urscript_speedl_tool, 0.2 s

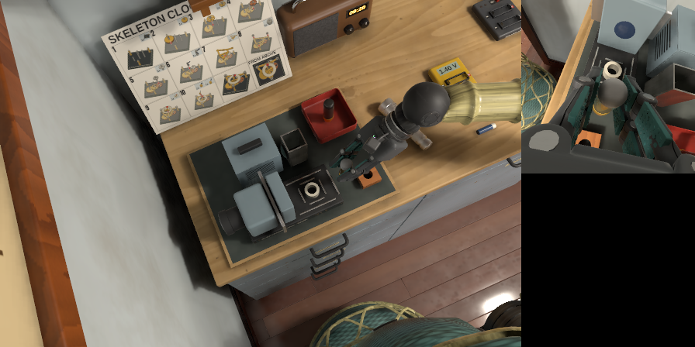R 87 946 350, -64 72 -28, -39 0 92, 26. Camera 1086, -10 93 34, 99 11 0

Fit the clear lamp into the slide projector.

speedl(in_tool([0.157, 0.024, 0.131, 0.00, 0.00, 0.00]), a=5)
rq_move(220)
